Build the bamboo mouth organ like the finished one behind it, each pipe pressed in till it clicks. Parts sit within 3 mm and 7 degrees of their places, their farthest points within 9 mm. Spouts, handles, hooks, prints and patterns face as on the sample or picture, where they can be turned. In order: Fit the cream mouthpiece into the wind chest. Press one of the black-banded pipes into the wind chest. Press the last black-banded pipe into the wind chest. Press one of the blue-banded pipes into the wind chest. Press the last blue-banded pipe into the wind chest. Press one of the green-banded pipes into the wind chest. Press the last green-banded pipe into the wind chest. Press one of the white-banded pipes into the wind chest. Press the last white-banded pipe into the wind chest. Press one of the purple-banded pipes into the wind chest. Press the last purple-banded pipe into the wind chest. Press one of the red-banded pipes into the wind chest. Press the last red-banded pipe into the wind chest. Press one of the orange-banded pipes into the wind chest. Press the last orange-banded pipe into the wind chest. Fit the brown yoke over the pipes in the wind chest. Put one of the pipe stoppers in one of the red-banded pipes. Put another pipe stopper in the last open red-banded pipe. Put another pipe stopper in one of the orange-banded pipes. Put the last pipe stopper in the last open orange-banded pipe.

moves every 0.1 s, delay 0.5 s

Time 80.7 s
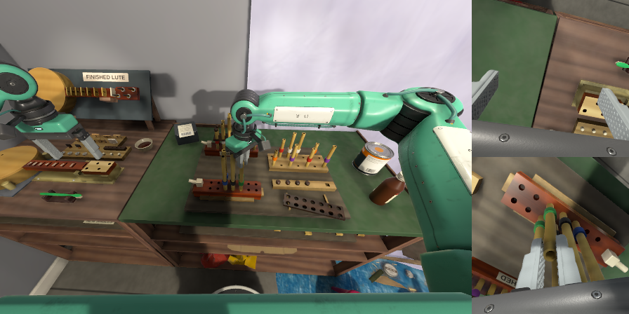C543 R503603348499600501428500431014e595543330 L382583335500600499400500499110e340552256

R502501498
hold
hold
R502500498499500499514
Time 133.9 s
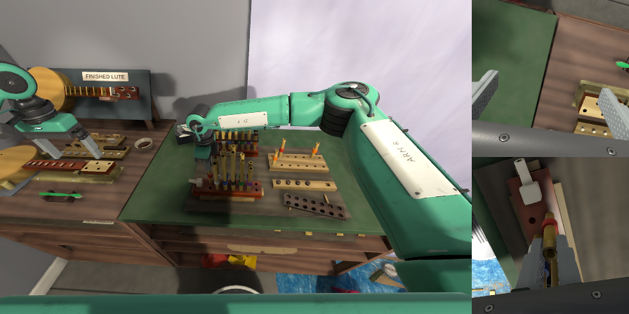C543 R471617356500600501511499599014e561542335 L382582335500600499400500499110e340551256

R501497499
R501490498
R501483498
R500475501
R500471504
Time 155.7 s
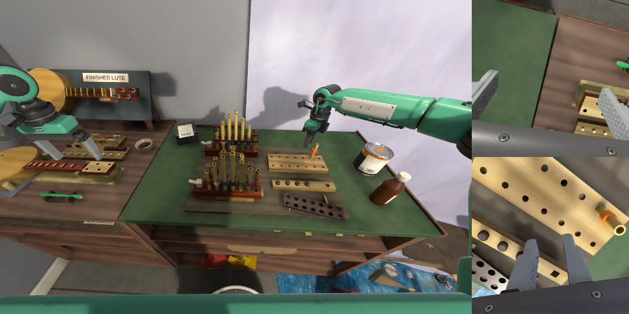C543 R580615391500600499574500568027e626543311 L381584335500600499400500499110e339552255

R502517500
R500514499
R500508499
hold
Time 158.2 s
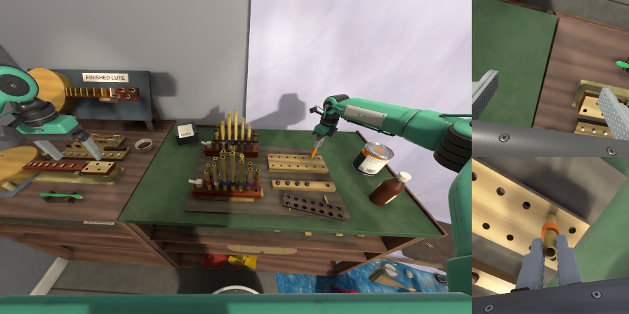C543 R597627402501600500578500562014e624551314 L381584335500600499400500499110e339552255

R461490467
R459491466
R457493466
R457493466
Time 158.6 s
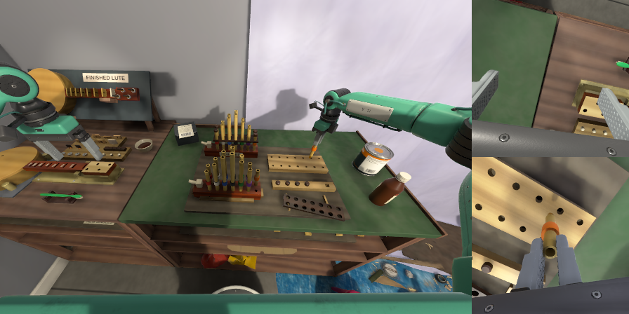C543 R592620398501600500578499562014e625547313 L381584335500600499400500499110e339552255

R458493465e495492503
R458492465e492490505
R458492465e490492507
R458493465e487493509
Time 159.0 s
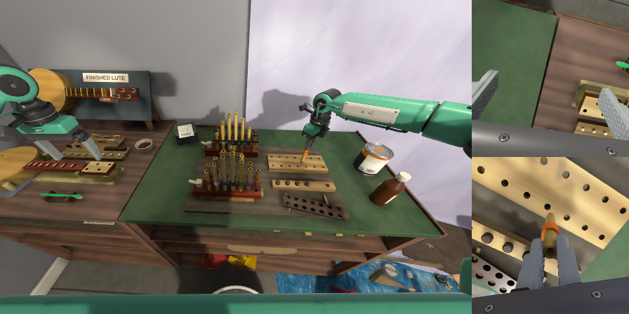C543 R575616384501600500578499562014e628543309 L381584335500600499400500499110e339552255

R458492466e484492511
R458493467e481492513
R457494468
R459496472
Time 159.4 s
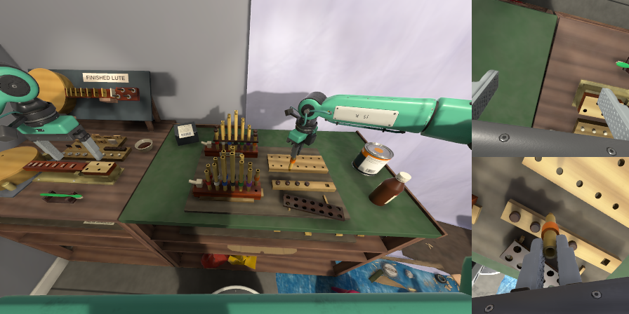C543 R556613369501600500578499562014e627539310 L381584335500600499400500499110e339552255

R462498479
R468504487
R477512494
R487516498
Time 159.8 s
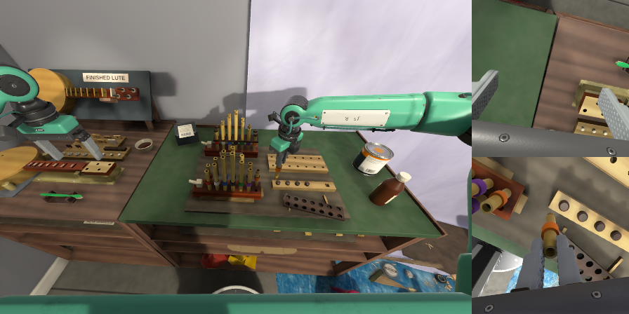C543 R538610355501600500578499562014e621535314 L381584335500600499400500499110e339552255

R495516499
R499511499
R501505499
hold
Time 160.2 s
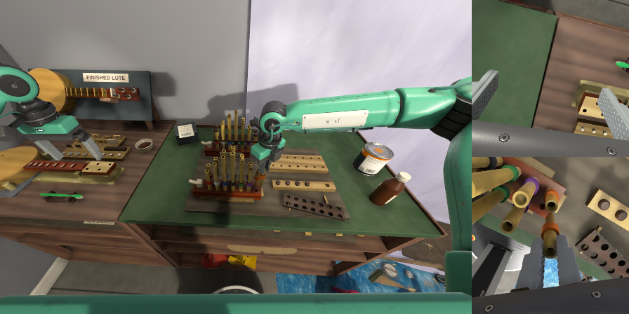C543 R522611347501600500578500562014e610534321 L382584335500600499400500499110e340552256

hold
hold
hold
hold
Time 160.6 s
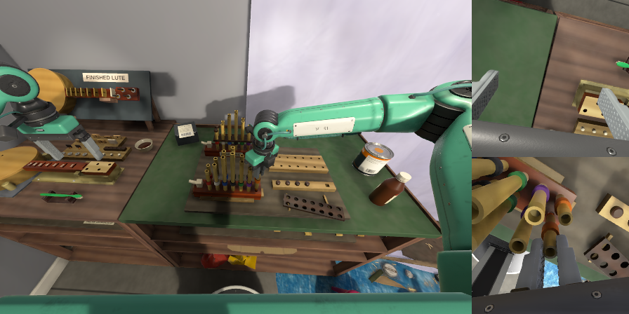C543 R519617347500600500578500562014e606537323 L382584335500600499400500499110e339552255

R502499499
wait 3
R501500499
R502501498
R502503498
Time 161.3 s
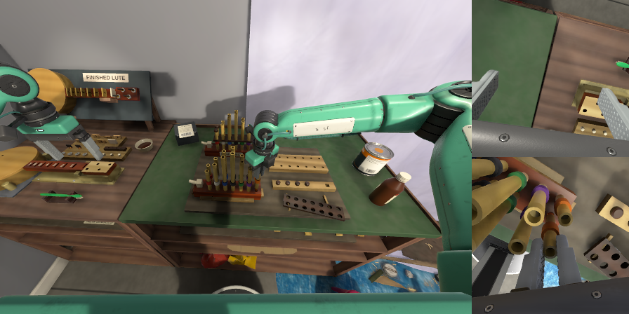C543 R520617347500600500578500562014e607537323 L382584335500600499400500499110e340552255

R501503498
R501503499e497499501
R501504499
R501504499501500500500
R501503499
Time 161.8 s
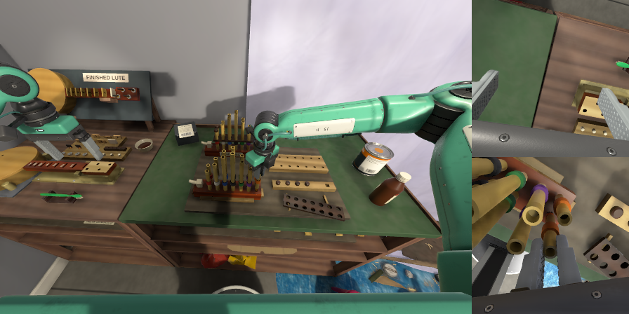C543 R520618347500600500578500562014e607538323 L382584335500600499400500499110e340552255

hold
hold
R501503499
R502506499
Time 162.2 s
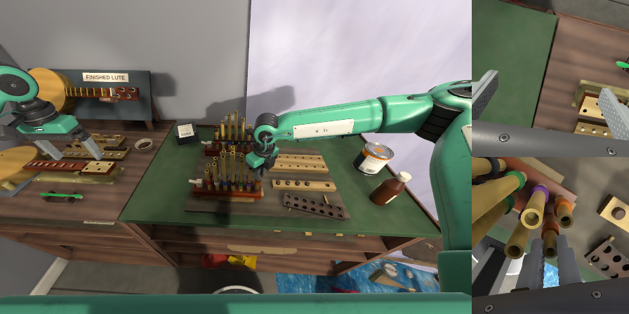C543 R520620347500600500578500562014e606537323 L382584335500600499400500499110e340552255

R502509499500500501500
R501511499
R501514499
R502519499
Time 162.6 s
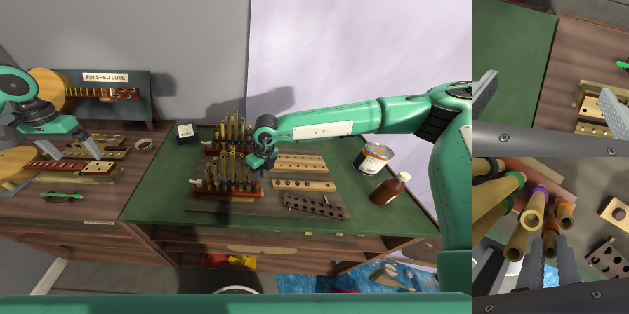C543 R520620347500600500578499562014e606538324 L382584335500600499400500499110e340552256

R502520499499500500500
R502518499
R502509499
R502502498
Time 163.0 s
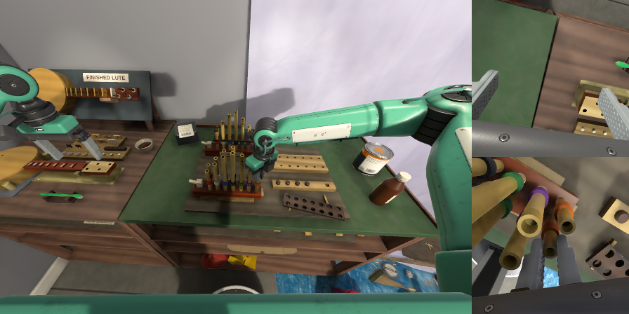C543 R520623347500600500578500562014e606540324 L382584335500600499400500499110e340552256

R502500498
hold
hold
hold
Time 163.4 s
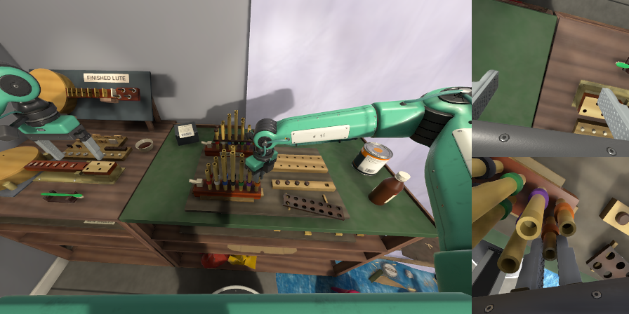C543 R520624348499600501578500562014e606541325 L382584336500600499400500499110e340552257

hold
R501500499499500499513
R501499498
R501498498
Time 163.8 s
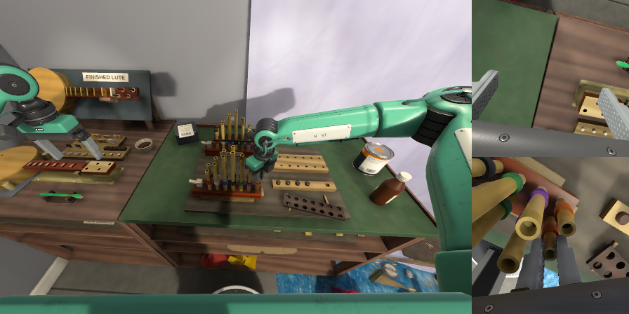C543 R520623347499600500578500562014e607540324 L382583335500600499400500499110e340552256

R501496499
R501490499
R502484499
R505484498
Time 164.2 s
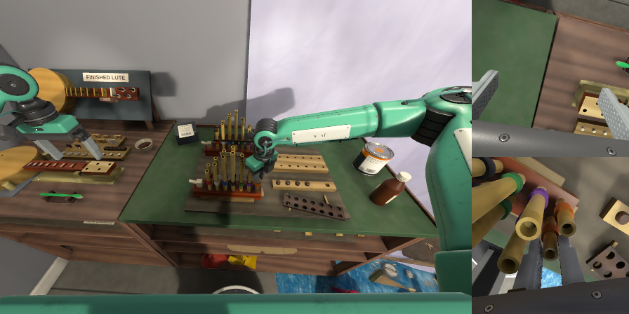C543 R520624347500600500578500562027e606540324 L382583335500600499400500499110e340552256

R508487497
R512493496502498502500
R516499495503497503500e519499489
R519502495504496503500
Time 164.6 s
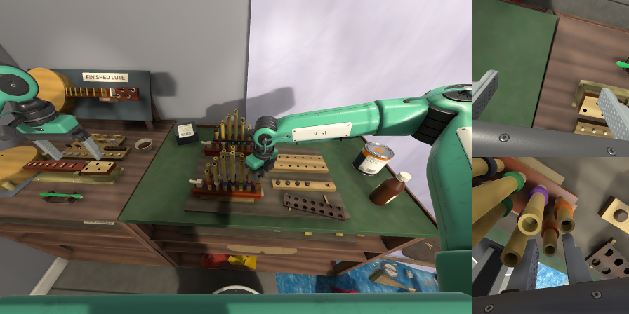C543 R520621347500600500578500562027e606539324 L382583335500600499400500499110e340552255

R521503495505495504500
R527507493506493505500
R534510491508492507500
R539511490508490508500
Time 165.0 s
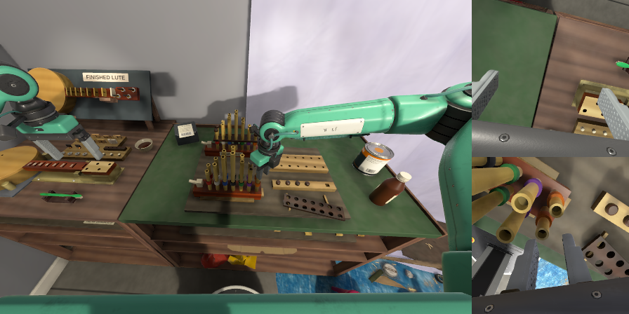C543 R524617346499600501577500564027e611537321 L382584335500600499400500499110e340552255

R540511490508490509500e546516454
R536510491508491508500
R531510492507492507500
R533511491506491508500
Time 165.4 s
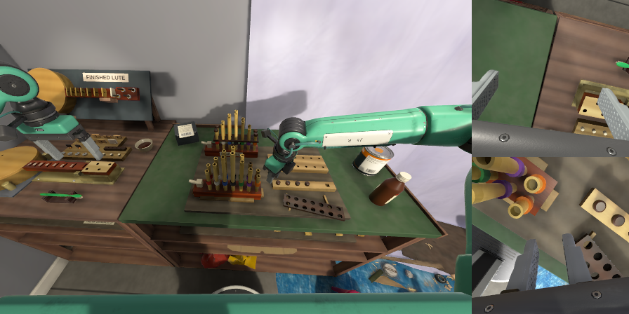C543 R534619344491599509571500570027e623539313 L382584335500600499400500499110e340552255

R538512490506490510500
R542512488507489511500
R545512488507488512500
R544512487507488513500
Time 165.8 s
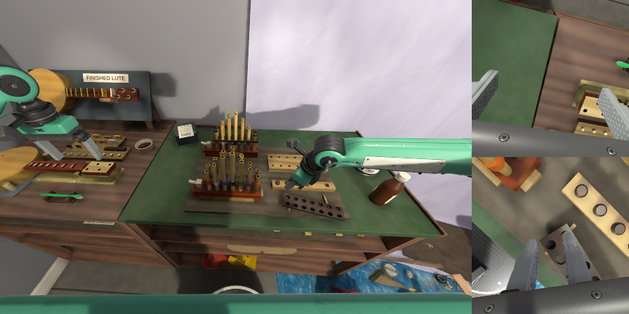C543 R549624340476595518560500580027e642546295 L381584335500600499400500499110e339552256

R543513487506488513500
R541514487506489512500
R539514487505489511500
R532515488504491509500
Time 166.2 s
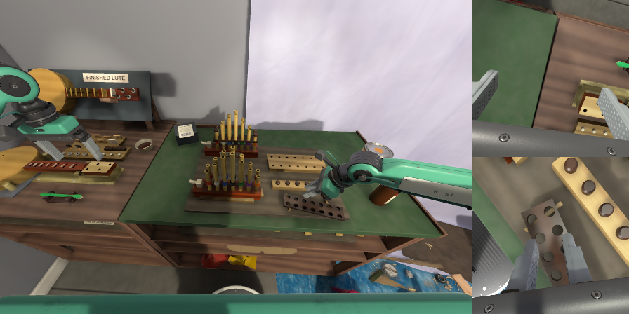C543 R566629336459588522547500588027e656554269 L381584335500600499400500499110e339552256

R525516491502494506500
R515516495
R506514497
R501508498501500500500
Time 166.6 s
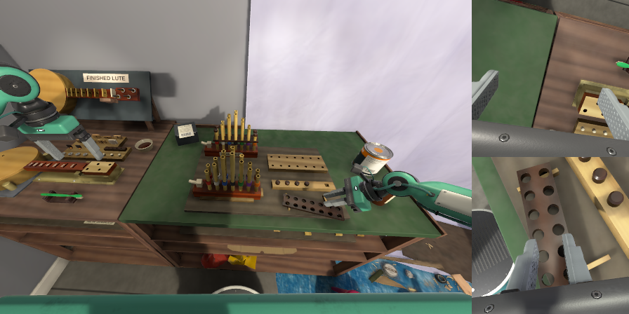C543 R585636331439577521532500595027e661559246 L381584335500600499400500499110e339552256

hold
hold
hold
hold
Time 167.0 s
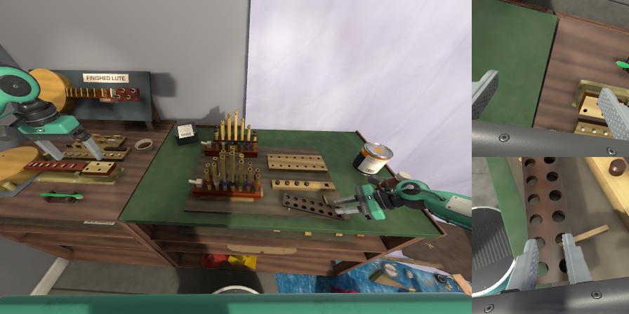C543 R594643328432571518525500597027e661559242 L381584335500600499400500499110e339552256

hold
R499499500
R498499500
hold
hold
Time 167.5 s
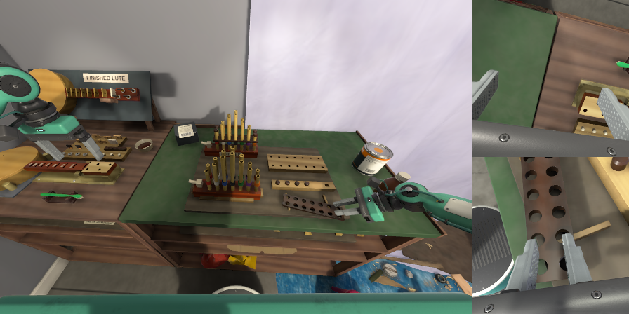C543 R594644328432571518525499597027e661560242 L381584335500600499400500499110e339552256

hold
R500499499500500500540
R500499498500500500540
R500499498500500500540
R500500499500500500522
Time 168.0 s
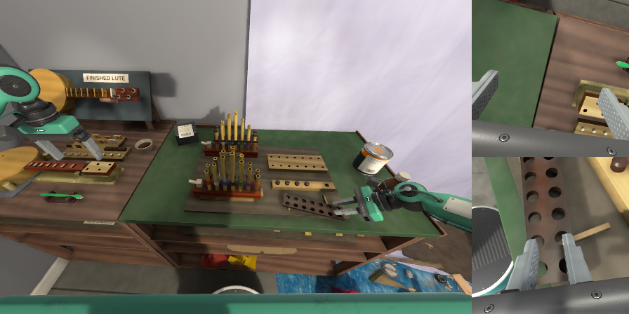C543 R594644328432571518525499597027e661560242 L381584335500600499400500499110e339552256

hold
hold
hold
hold
R500503498
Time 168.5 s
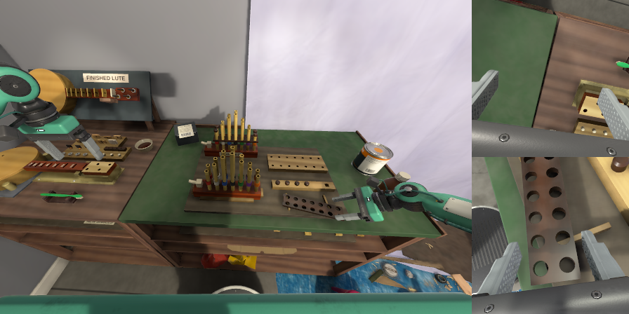C543 R594644328432571518525499597076e661560242 L381584335500600499400500499110e339552256

R500510498
R500514499
R500513500
R500509499
hold
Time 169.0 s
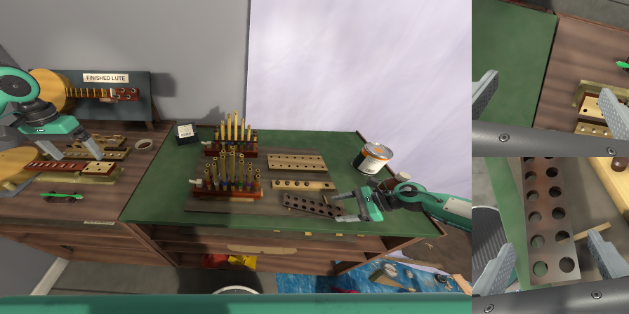C543 R594644328432571518525499597079e661560242 L381584335500600499400500499110e339552256

hold
hold
R500500499
R500500499500500500460
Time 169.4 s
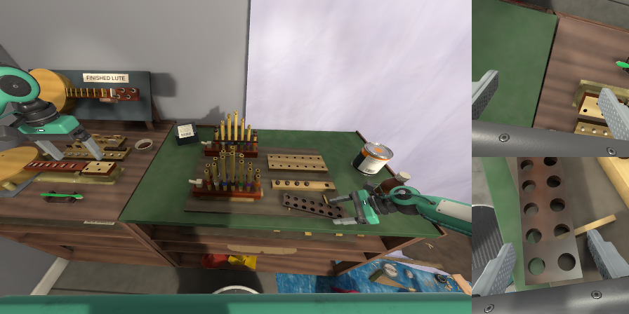C543 R594650328432571518525500597079e661560245 L381584335500600499400500499110e339552256

R500499499500500500460
R499499499500500500460
R499499499500500500460
R500499499500500500490
